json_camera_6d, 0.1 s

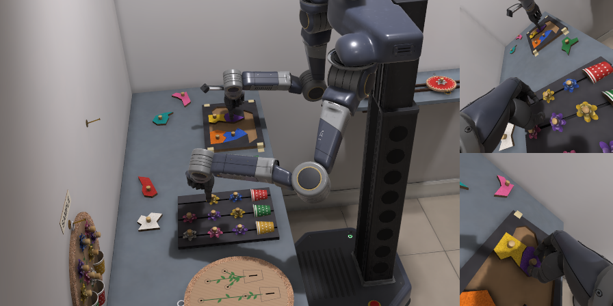R 6 -152 2199, 7 80 59, -2 -59 81, 14, tips 15 26 125, 15 67 126, 7 42 69, -10 40 62, -22 40 57. L -69 127 1746, 7 80 59, 20 57 -80, 13, tips 15 -27 124, 15 -67 125, 6 -44 74, -10 -40 66, -21 -39 60. Base. Camera 1992, -6 -80 -59
{"right": {"position": [0.006, -0.152, 2.199], "rotation": [-0.998, 0.067, 0.022, -0.022, -0.591, 0.806], "gripper": 0.014, "thumb": [0.015, 0.026, 0.125], "index": [0.015, 0.067, 0.126], "middle": [0.007, 0.042, 0.069], "ring": [-0.010, 0.040, 0.062], "little": [-0.022, 0.040, 0.057]}, "left": {"position": [-0.069, 0.127, 1.746], "rotation": [0.978, -0.172, 0.120, 0.198, 0.571, -0.796], "gripper": 0.013, "thumb": [0.015, -0.027, 0.124], "index": [0.015, -0.067, 0.125], "middle": [0.006, -0.044, 0.074], "ring": [-0.010, -0.040, 0.066], "little": [-0.021, -0.039, 0.060]}, "base": [0.000, 0.000, 0.000]}

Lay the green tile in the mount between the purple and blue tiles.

{"right": {"position": [0.006, -0.168, 2.183], "rotation": [-0.997, 0.073, 0.016, -0.030, -0.591, 0.806], "gripper": 0.022, "thumb": [0.015, 0.020, 0.125], "index": [0.015, 0.073, 0.126], "middle": [0.007, 0.042, 0.071], "ring": [-0.010, 0.039, 0.064], "little": [-0.022, 0.040, 0.059]}, "left": {"position": [-0.069, 0.127, 1.746], "rotation": [0.978, -0.172, 0.120, 0.198, 0.572, -0.796], "gripper": 0.012, "thumb": [0.015, -0.028, 0.124], "index": [0.015, -0.067, 0.126], "middle": [0.006, -0.044, 0.074], "ring": [-0.010, -0.040, 0.066], "little": [-0.021, -0.039, 0.060]}, "base": [0.000, 0.000, 0.000]}
